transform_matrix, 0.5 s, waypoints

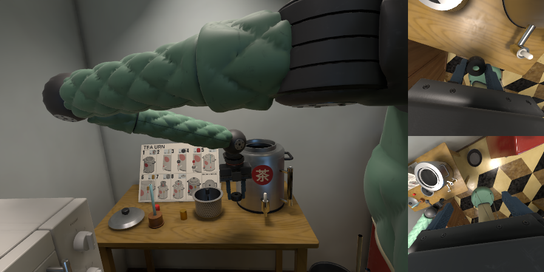R 687 1 705, 0 0 -100, 0 -100 0, 110. L 492 431 162, 0 0 -100, 27 -96 0, 40. Base. Camera -262 317 595, 93 27 -25, 26 -96 -8
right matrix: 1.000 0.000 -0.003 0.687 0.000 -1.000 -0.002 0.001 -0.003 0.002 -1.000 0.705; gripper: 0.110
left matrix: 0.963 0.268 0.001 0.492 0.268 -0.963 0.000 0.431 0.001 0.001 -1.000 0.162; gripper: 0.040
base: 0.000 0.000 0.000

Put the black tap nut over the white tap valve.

right matrix: 1.000 0.000 -0.002 0.688 0.000 -1.000 -0.002 0.001 -0.002 0.002 -1.000 0.704
left matrix: 0.956 0.294 -0.001 0.560 0.294 -0.956 -0.004 0.330 -0.002 0.004 -1.000 0.165; gripper: 0.001
